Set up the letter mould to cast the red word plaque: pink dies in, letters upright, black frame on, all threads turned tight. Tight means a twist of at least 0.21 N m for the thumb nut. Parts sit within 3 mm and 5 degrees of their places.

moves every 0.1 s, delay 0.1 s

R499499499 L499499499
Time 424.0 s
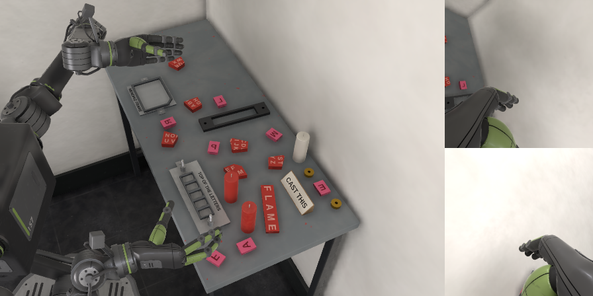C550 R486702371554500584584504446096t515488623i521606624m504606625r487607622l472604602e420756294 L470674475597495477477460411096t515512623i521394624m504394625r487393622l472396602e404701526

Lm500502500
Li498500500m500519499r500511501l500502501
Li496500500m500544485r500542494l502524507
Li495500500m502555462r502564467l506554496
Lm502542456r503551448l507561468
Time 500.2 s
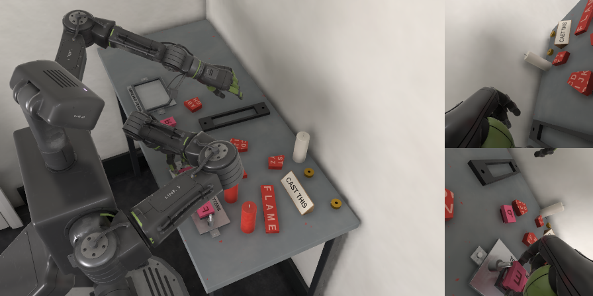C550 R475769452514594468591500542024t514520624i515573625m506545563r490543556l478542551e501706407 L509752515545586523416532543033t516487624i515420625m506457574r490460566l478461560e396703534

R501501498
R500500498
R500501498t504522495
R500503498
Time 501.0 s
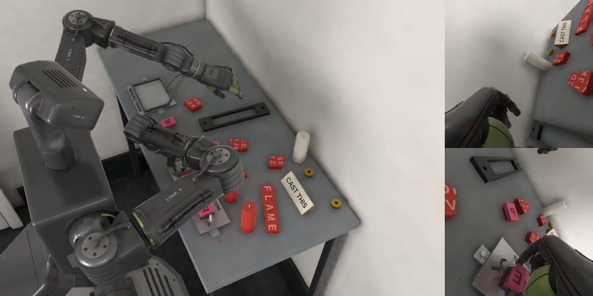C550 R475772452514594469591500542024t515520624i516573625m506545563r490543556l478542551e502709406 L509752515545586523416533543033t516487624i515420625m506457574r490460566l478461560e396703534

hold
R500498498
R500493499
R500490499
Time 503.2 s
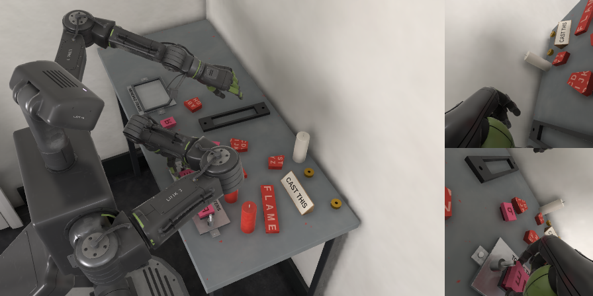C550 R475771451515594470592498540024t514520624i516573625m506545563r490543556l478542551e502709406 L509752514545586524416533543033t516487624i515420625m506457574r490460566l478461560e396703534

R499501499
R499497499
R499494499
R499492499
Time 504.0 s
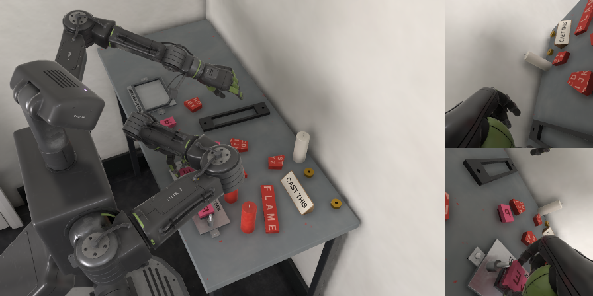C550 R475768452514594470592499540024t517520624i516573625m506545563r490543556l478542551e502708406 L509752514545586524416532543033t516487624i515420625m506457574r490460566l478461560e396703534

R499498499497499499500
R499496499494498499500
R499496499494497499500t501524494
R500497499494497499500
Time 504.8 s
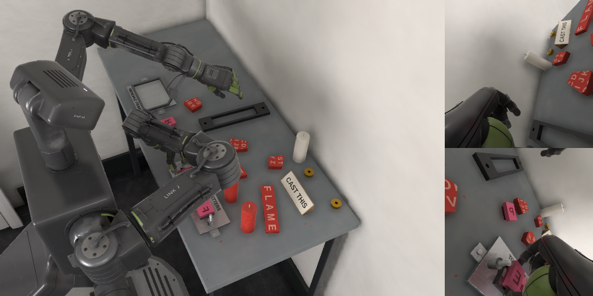C550 R475769451517590461590501544024t517520624i516573625m506545563r490543556l478542551e500707409 L509752514545586523416532543033t516487624i515420625m506457574r490460566l478461560e396703534

R501502498
hold
R500501498
R500502498t500524494
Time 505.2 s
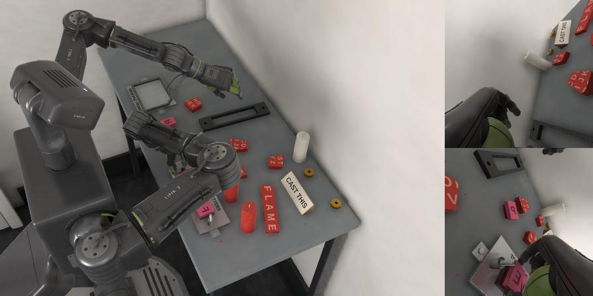C550 R476770451517590461590501544024t517520624i516573625m506545563r490543556l478542551e500708408 L509752514545586523416532543033t516487624i515420625m506457574r490460566l478461560e396703534

R500504498
R500505498e500508501
R500505498
hold
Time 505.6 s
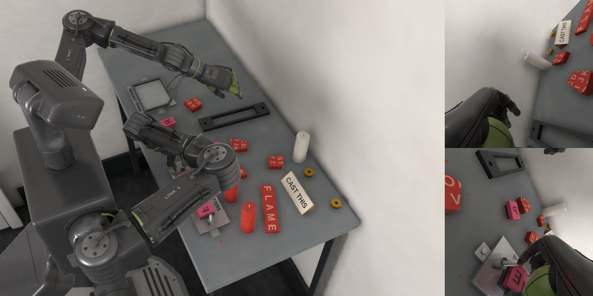C550 R475771452518591462590501544024t516520624i516573625m506545563r490543556l478542551e500709409 L509752515545586523416533543033t516487624i515420625m506457574r490460566l478461560e396703534

hold
hold
R501498496
R501495496
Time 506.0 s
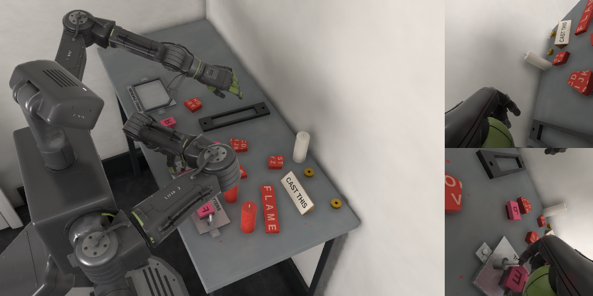C550 R475771452518591462590501544024t516520624i516573625m506545563r490543556l478542551e500710409 L509752515545586523416532543033t516487624i515420625m506457574r490460566l478461560e396703534

R500492497
R500491498
R499493499
R499496499
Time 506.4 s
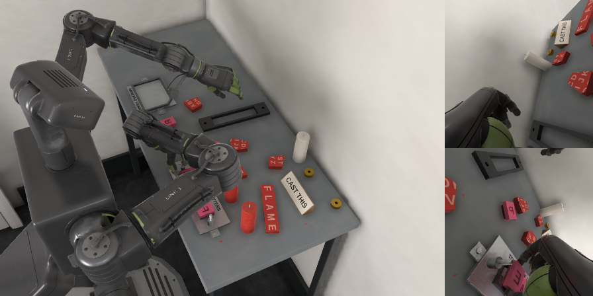C550 R476769451517590461590501544024t516520624i516573625m506545563r490543556l478542551e500709408 L509752514545586524416532543033t516487624i515420625m506457574r490460566l478461560e396703534

hold
hold
R499501501502501499500
R499503502504502499500
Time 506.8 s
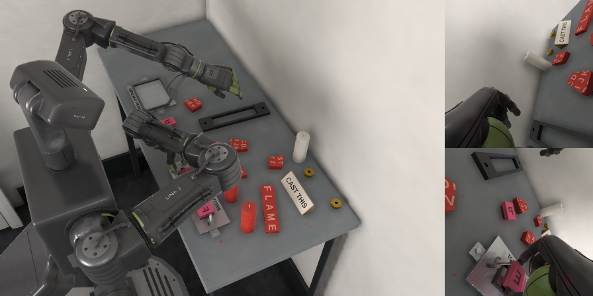C550 R476768451518591461590501544024t515520624i516573625m506545563r490543556l478542551e500708408 L509752514545586523416532543033t516487624i515420625m506457574r490460566l478461560e396703534

R499504501
R499503499
R500502498
R500501497
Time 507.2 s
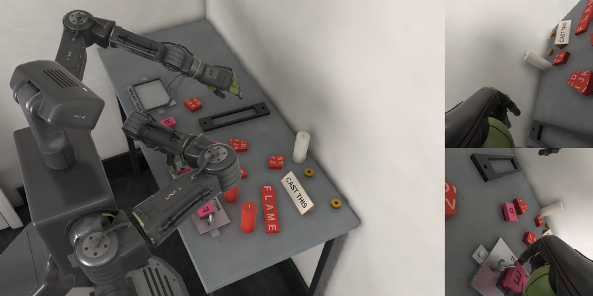C550 R475770452518592464591499542024t515520624i516573625m506545563r490543556l478542551e500709408 L509752514545586523416532543033t516487624i515420625m506457574r490460566l478461560e396703534

R500501498
R500502498
R500504499
R500505499
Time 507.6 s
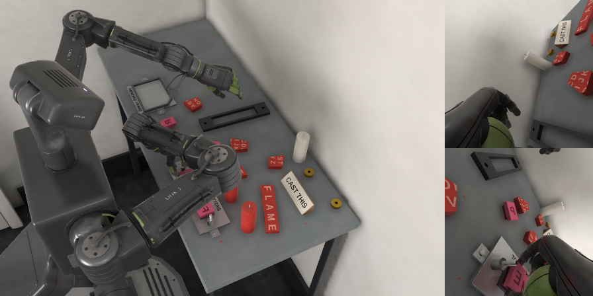C550 R476772451518592464591499542024t515520624i516573625m506545563r490543556l478542551e500710408 L509752514545586524416532543033t516487624i515420625m506457574r490460566l478461560e396703534

hold
R500500499
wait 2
Li500499500m500500501
Rt503523494 Lt499506501i501492501m499499512
Lt499515501i504486501m499487534
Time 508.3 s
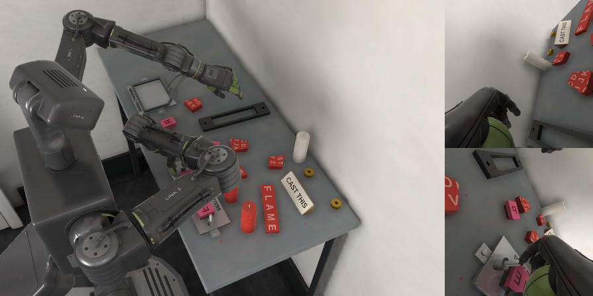C550 R476772451518592464591499542024t515520624i516573625m506545563r490543556l478542551e500711408 L509752514545586523416532543033t516487624i515419625m506457575r490460566l478461560e396703534

Lt500522499i506479499m499456547
Lt500519498i506483498m501442537
Li505489498m501457517
Lt500505499m501476502
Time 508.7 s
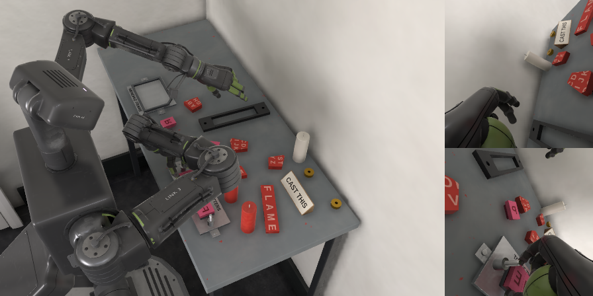C550 R476772451518592464591499542024t515520624i516573625m506545563r490543556l478542551e500711408 L509752514545586523416532543083t515507624i521399625m505420623r490460566l478461560e396703534

Lm501490500
hold
Rt502512498i501489498 L500499499500501501500t500489501i500516501m500511499
Rt500501500i500499500 L499500500501504503500m500511499
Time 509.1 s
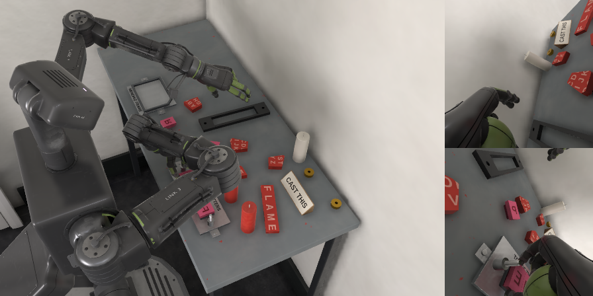C550 R476772451518592464591499542024t515520624i516573625m506545563r490543556l478542551e500711408 L509752514545586524416532543096t515512623i524395624m507395626r490460566l478461560e396703534

Rt500498500i500502500 L499503500503507504500t500485501i500513501m500511500e503496499
Rt500496500i500504500 L499506500505510504500t500495500i500504500m500505500e504503500
Rt500495500i500506500m500499503r500499502l500499501 L499510499506513504500t500494500m500505500e505508501
Rt500495500m500499506r501497503l501497503 L499511498508515503500t500495500i500502500m500502500e504511502
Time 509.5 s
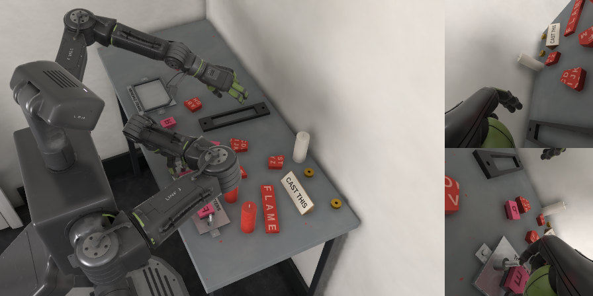C550 R476772452518592464591499542028t515517624i515575625m506545563r490543556l478542551e500711408 L509754515543587523419526552073t515498624i524411626m506408625r490460566l478461560e398702534

R499498499t500498500r500498506l501498506 L499510498509516502500t500485500i500507500m500506500r500500498l501499498
Rm500500506r500499504l501499504 L499510499509516502500t500495500i500502500m500503500r500501500l501500500
R499498499m500500506l500500502 L500510499508516504500t500503500i500498500m500501500r500500501
R500496498r500500502l500500502 L500509499506515507500l500500501
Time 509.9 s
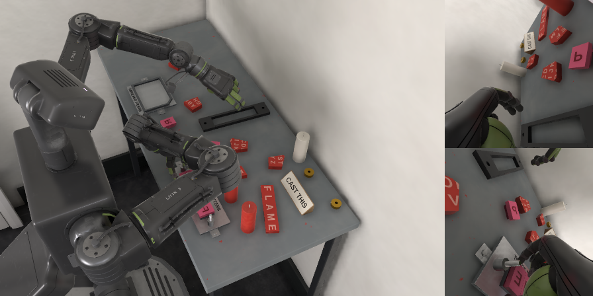C550 R476772452518592464591499542034t515513624i515580625m506543569r490541561l478540556e500711409 L509759515545587523433516572057t515487625i524416626m506413625r490460565l479461559e400706535

R500493498m500500503 L500508499504514509500
R500491499r500500502 L501507499501513512500
R500485499501501500500r500500502l501500502 L502506500499511514500
R501476498502501500500r500500502e501482496 L502505500497509515500
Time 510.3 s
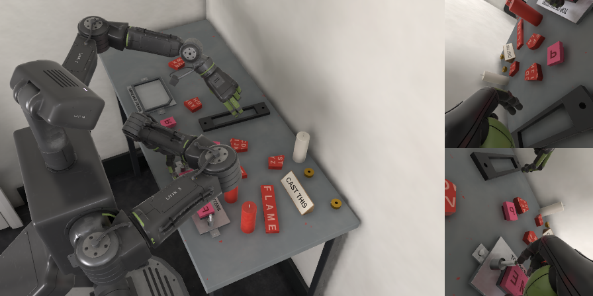C550 R476770451518592464591499542033t515513624i515580625m506543574r490541563l478540557e500710408 L509763515537591519449503586067t515494625i524412626m506412625r490460566l479461560e407708534

R503466494503501501500r500500502e502471491 L501504500495508515500
R507458490503501501500r500500502l500500501e503455482 L501503500494507515500
R513456485504502501500e503446472 L502503500494505514500
R519458479505502502500e503443460 L502503499495504512500
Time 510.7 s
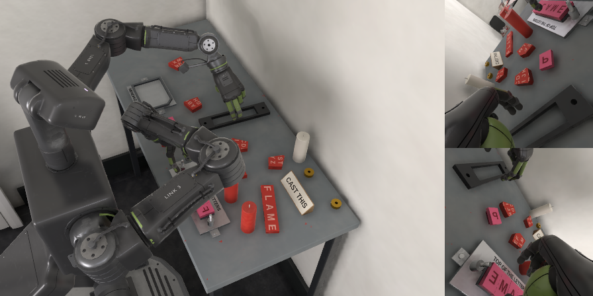C550 R478754449516593468591498540033t515513624i515580625m506543574r490540566l479539559e502691400 L509766515515599507461499592067t515495625i524412626m506412625r490460566l479461560e423709530

R525463473506502502500e503447450 L501502499496503510500
R530469468506502502500e503456443 L500501499497502508500
R533476465506503502500e508475440 L500501499498501505500
R535482463506503502500e514494438 L500500500499501502500
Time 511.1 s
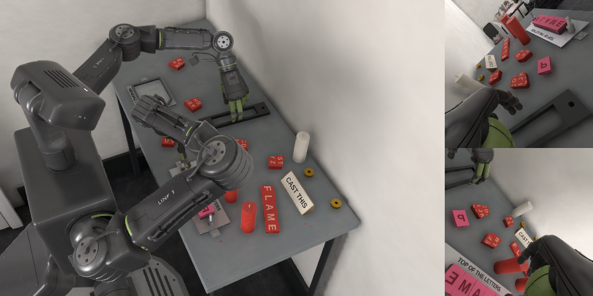C550 R490740437512596476593497537033t515513624i515580625m506543574r490540566l478539560e504672375 L509767515501600500465500594067t515495625i524412626m506412625r490460566l479461560e431710526

R536487462506503502500e515506438
R537491461506503502500e512512436
R537495461506503502500e507517437
R536497461505503503500e503520438
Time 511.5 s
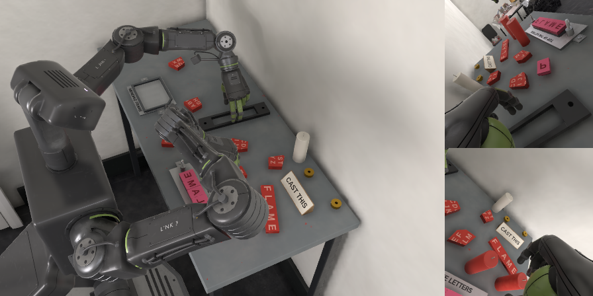C550 R504735424508598484594497533033t515513624i515580625m506543574r490540566l478539560e508675354 L509768515500600500466500594067t515495625i524412626m506412625r490460566l479461560e432710526

R536500461505503503500e498523440
R537503462506503502500e496530444
R536509463505503502500
R534515464505502501500
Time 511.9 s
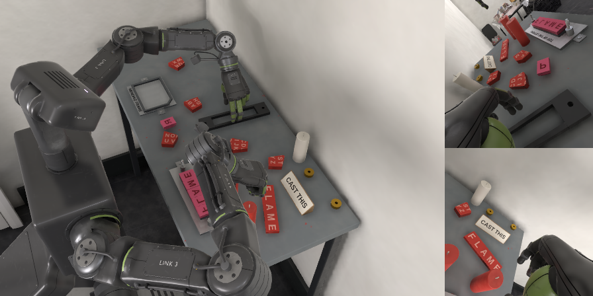C550 R519735407503600492596499529033t515513624i515580625m506543574r490540566l478539560e508686328 L509768515500600500466500594067t515495625i524412626m506412625r490460566l479461560e431711526

R528521470504502501500
R520525478503502501500
R512526487502501501500
R505523494502501500500 L499499500
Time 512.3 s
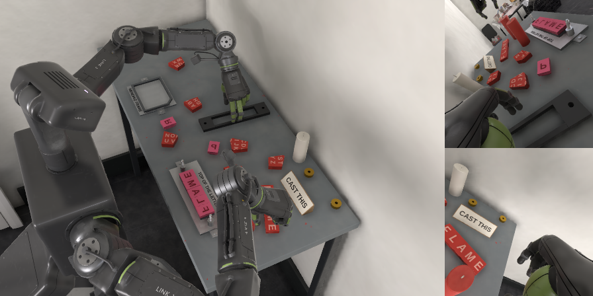C550 R532744395501600498597500526033t515513624i515580625m506543574r490540566l478539560e504698312 L509768515500600500465500594067t515495625i524412626m506412625r490460566l479461560e431710526

R501514498
R499506499
hold
R499499500
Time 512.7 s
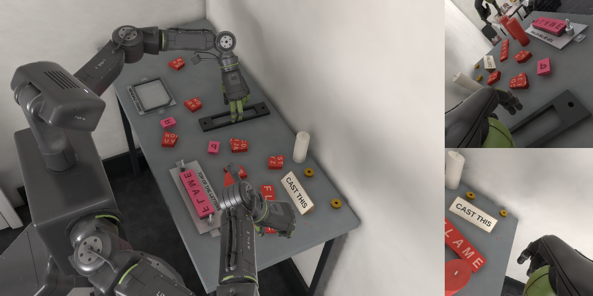C550 R533752393500600500597500525033t515513624i515580625m506543574r490540566l478539560e503702310 L509768515500600500465500594067t515495625i524412626m506412625r490460566l479461560e431710526

hold
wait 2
R499498501 L499499501
hold
hold
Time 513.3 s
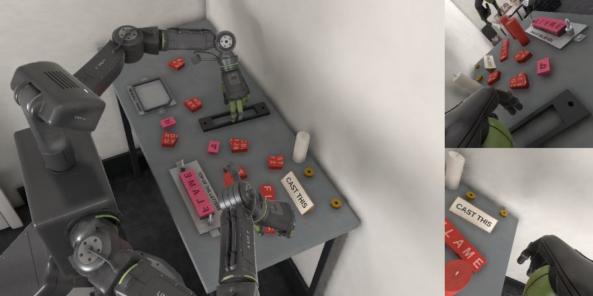C550 R533751394500600500597500525033t515513624i515580625m506543574r490540566l478539560e503702310 L509768515500600500465500594067t515495625i524412626m506412625r490460566l479461560e432710526

hold
L500505499501500500500
L501511498
L500514498e505502498
Re500498500 L500512500e504503498
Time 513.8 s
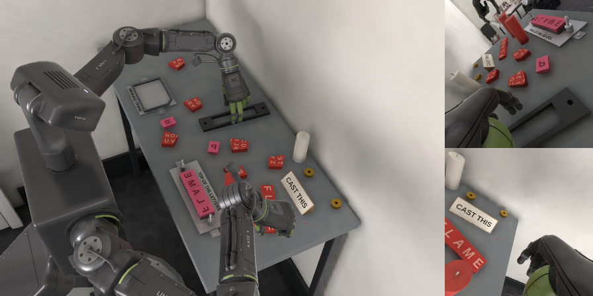C550 R533751394501600500597500525033t515513624i515580625m506543574r490540566l478539560e503702310 L509770515500600501466499594067t515495625i524412626m506412625r490460566l479461560e432712526

L499507500
L499504500500500500500
L499503500
hold
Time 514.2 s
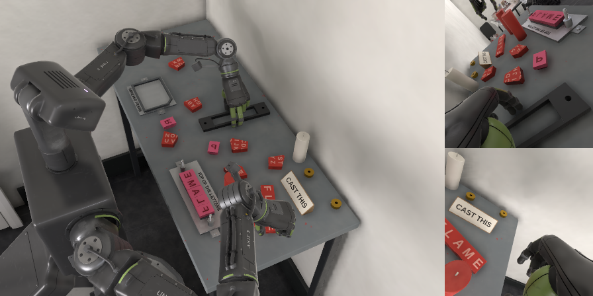C550 R533751394501600500597500525033t515513624i515580625m506543574r490540566l478539560e503701310 L510774515500600501466499594067t515495625i524412626m506412625r490460566l479461560e433713526

hold
Lt500488500i500511500m500512500
hold
Lt500489500i500511500m500512500
Lt500502500m500499500
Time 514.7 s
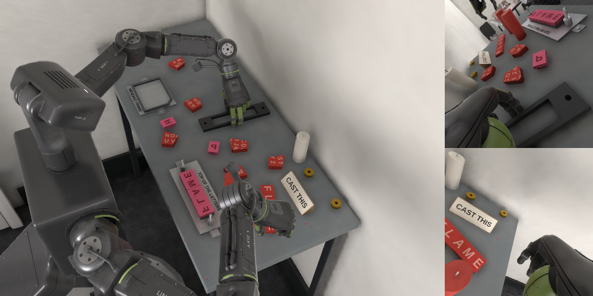C550 R533751394500600500597500525033t515513624i515580625m506543574r490540566l478539560e503701310 L510775515500600501466499594052t515487625i524420626m506420625r490460566l479461560e433713526

Lt501490499i499505499m500505499r500500499l500500499
Lt502476496i499510498m499511497r500500497l500500497
Lt503465491i499515497m499516495l501500497
Lt502467492i499515497r500500497
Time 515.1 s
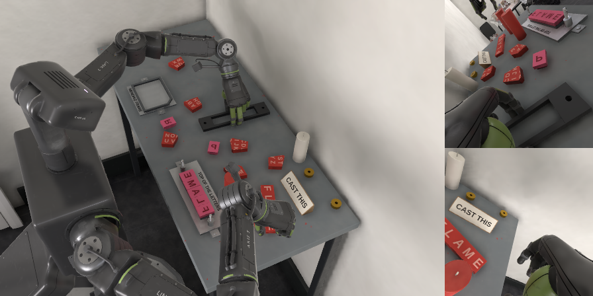C550 R533751394500600500597500525033t515513624i515580625m506543574r490540566l478539560e503701310 L510775515500600501466499594049t515486625i524422625m506422625r490460565l479461559e433713526

L499498500t502466491i499518496m500518495r500500497l501499497
L499497500t502467491
L499494500i498518497r500500497
L499492499i498517497r500500497l500500498
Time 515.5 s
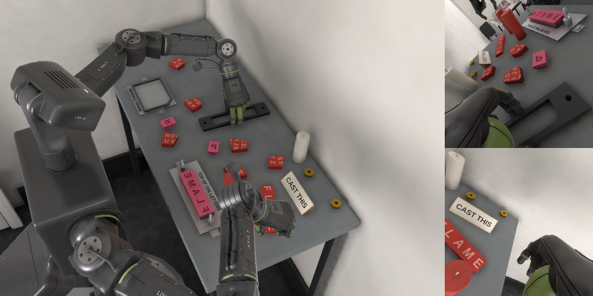C550 R533751394500600500597500525033t515513624i515580625m506543574r490540566l478539560e503701310 L510774515500600501466499594048t515485625i524422625m507422625r490460561l479460555e433713526

L499492499
Lr500499497l500500498
hold
hold
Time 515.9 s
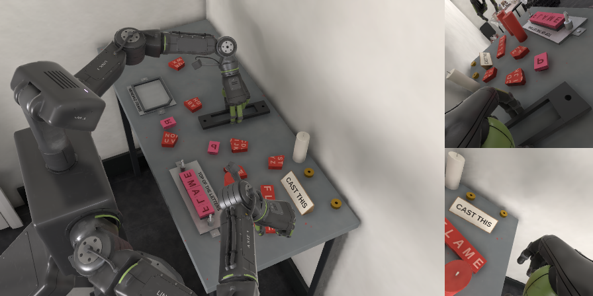C550 R533751394501600500597500525033t515513624i515580625m506543574r490540566l478539560e503701310 L510772515500600501466499594048t515485624i524422625m507422625r490460558l479460553e433712526

L501490499502498497500r499499499l500499499
L503482498503496494500
R499499499 L505474497504493491500
L506470495504491488500r500498499l500499499e479484508
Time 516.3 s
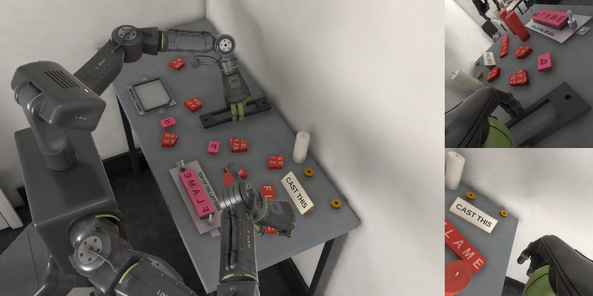C550 R533751394500600500597500525033t515513624i515580625m506543574r490540566l478539560e503701310 L511768514505600504462498592048t515485624i524422625m507422625r490458557l478459551e428708528

L506467492504489487500e477481507
L505467489503488487500
L503468485502487486500
L502470481501487486500
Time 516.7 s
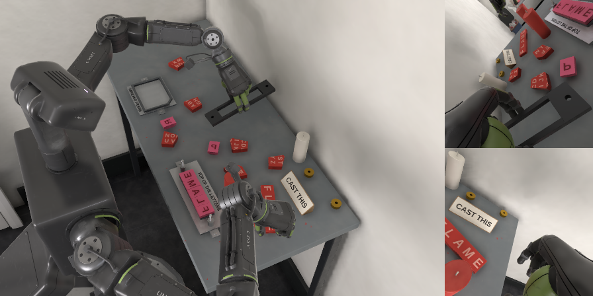C550 R533752394500600500597500525033t515513624i515580625m506543574r490540566l478539560e503701310 L514756512521597511448501586048t515485624i524422625m507422625r490457556l478458551e420703530

R499499500 L500472477499487487500
L499475475497486488500
L497479473495486489500e485480498
L495482471493486490500e489477495
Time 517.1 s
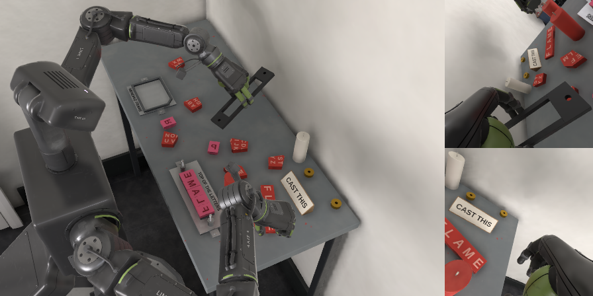C550 R533751394500600500597500525033t515513624i515580625m506543574r490540566l478539560e503701310 L515744503537592516433514573048t515485624i524422625m507422625r490457556l478458551e410697531

L494486470492486492500e491485497
L493489470491487493500e495499500
L492491471490487494500e498511504
L491492470489486496500e504515504
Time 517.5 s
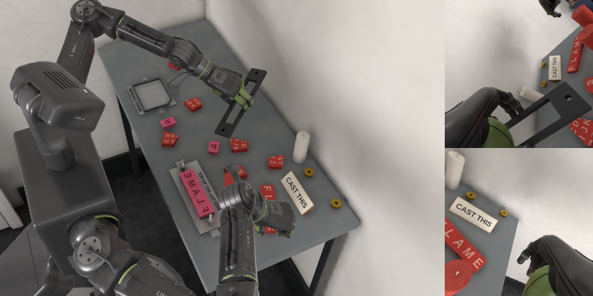C550 R533752394500600500597500525033t515513624i515580625m506543574r490540566l478539560e503701310 L513737488546588514422532554048t515485624i524422625m507422625r490457556l478458551e406693531

L491492469488486497500e509512502
L490493468488486498500e513506499
L488494467487485499500
L487495467487485501500
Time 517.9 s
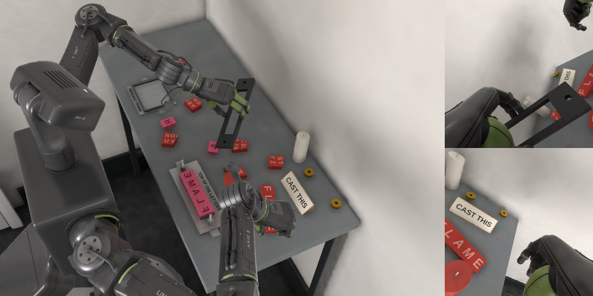C550 R534752394500600500597500525033t515513624i515580625m506543574r490540566l478539560e503701310 L509735476547588509415541533048t515485624i524422625m507422625r490457556l478458551e409696531

L486497467488486504500
L485498467489486506500
L484499467490486507500
L483500467490486509500e533479479
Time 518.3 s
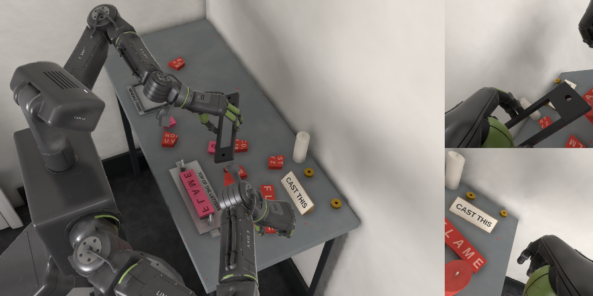C550 R533751394500600500597500525033t515513624i515580625m506543574r490540566l478539560e503701310 L503734462541591503409541507048t515485624i524422625m507422625r490457556l478458551e420694528

L482502467492486510500e534477475
L481504467494487511500e535479470
L481508467495487512500e536482466
L481511468496487513500e536485463
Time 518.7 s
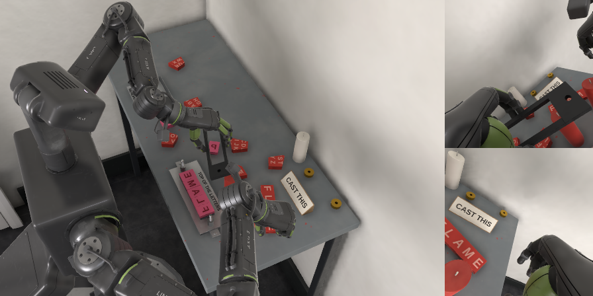C550 R534752394500600500597500525033t515513624i515580625m506543574r490540566l478539560e504701310 L494736446525597498405524480048t515485624i524422625m507422625r490457556l478458551e439683513

L482518472498488514500e534492462
L482524477500488514500e532498463
L486528485502491512500e526505472
L490530493502494509500e520511481
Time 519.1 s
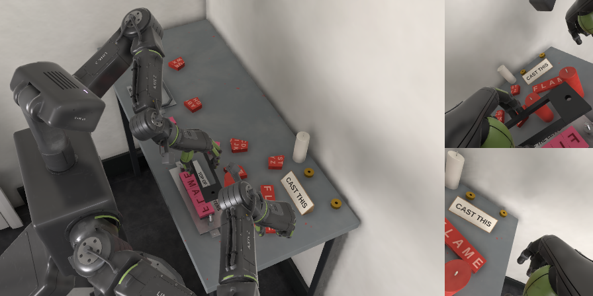C550 R534752393500600500597500525033t515513624i515580625m506543574r490540566l478539560e504701310 L487744435508600499407507464048t515485624i524422625m507422625r490457556l478458551e450681501

L494528498501496505500e515513489
L497523500e510512495
L499514501e505508498
hold
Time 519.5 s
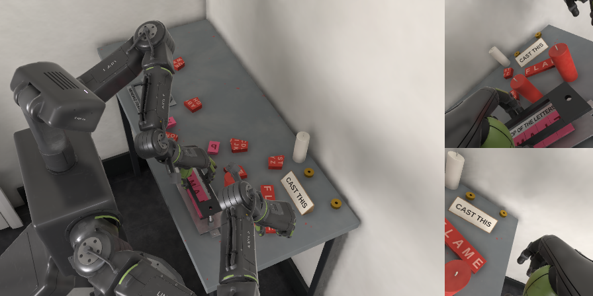C550 R534752394500600500597500525033t515513624i515580625m506543574r490540566l478539560e504701310 L484757433499600501409500458048t515485624i524422625m507422625r490457556l478458551e457687495

hold
hold
L498503501
L498507501499501501500
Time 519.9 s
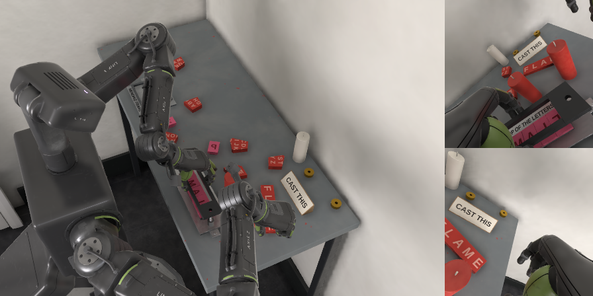C550 R534751393500600500597500525033t515513624i515580625m506543574r490540566l478539560e503701310 L484758433499600501409500458048t515485624i524422625m507422625r490457556l478458551e457687495

L498506501
L499503501500500500500
L499503500
L499503500
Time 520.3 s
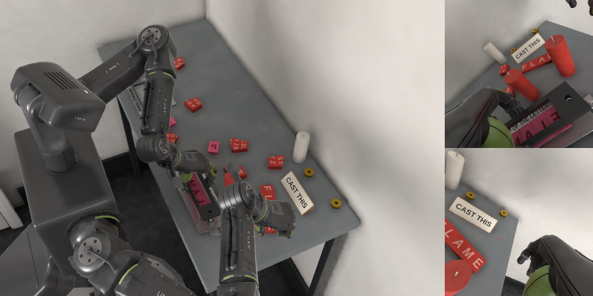C550 R534752394500600500597500525033t515513624i515580625m506543574r490540566l478539560e503701310 L484761433498600501409499459048t515485624i524422625m507422625r490457556l478458551e458689496

L499503501
L499504501
hold
L498500500
